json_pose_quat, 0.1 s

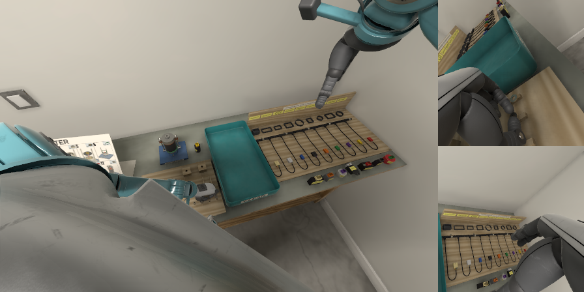R 458 22 577, 0 0 -100, 100 0 0, 96, tips 15 -12 123, 21 106 124, 4 106 125. L 287 234 18, 5 -3 -100, -87 50 -6, 1, tips 17 -34 106, 18 -57 107, 7 -44 68. Base. Camera 76 41 781, 51 33 -79, 55 -84 0
{"right": {"position": [0.458, 0.022, 0.577], "rotation": [0.000, -0.707, -0.707, 0.000], "gripper": 0.096, "thumb": [0.015, -0.012, 0.123], "index": [0.021, 0.106, 0.124], "middle": [0.004, 0.106, 0.125]}, "left": {"position": [0.287, 0.234, 0.018], "rotation": [0.013, -0.500, 0.865, -0.027], "gripper": 0.001, "thumb": [0.017, -0.034, 0.106], "index": [0.018, -0.057, 0.107], "middle": [0.007, -0.044, 0.068]}, "base": [0.000, 0.000, 0.000]}

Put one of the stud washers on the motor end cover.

{"left": {"position": [0.300, 0.265, 0.036], "rotation": [0.012, -0.550, 0.835, -0.026], "gripper": 0.000, "thumb": [0.017, -0.035, 0.105], "index": [0.019, -0.056, 0.106]}}
